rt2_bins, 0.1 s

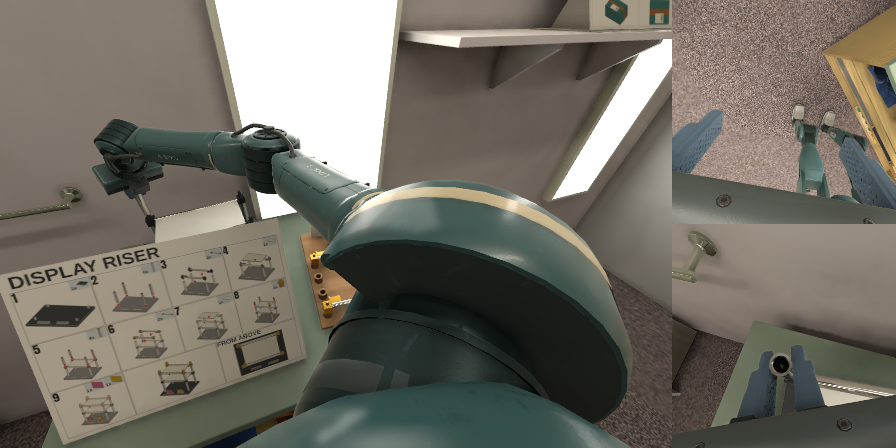R 749 -363 231, 63 -17 -76, -27 -96 -1, 15. L 415 339 300, 0 0 -100, 0 -100 0, 110. Base. Head -64 38. Camera 67 -77 569, 34 -71 -62, -90 -44 0

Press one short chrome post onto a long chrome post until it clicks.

0 128 128 125 128 128 128 255 128 128 128 128 128 128 0 128 128 128 128 128
